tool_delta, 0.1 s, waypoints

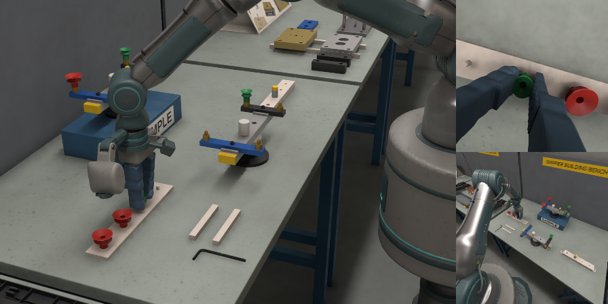R -197 716 1130, 0 100 0, -37 0 -93, 19. Base. Camera 744, -1 47 88, 100 1 0

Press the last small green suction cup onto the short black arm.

R500502489499500500481 B500500500
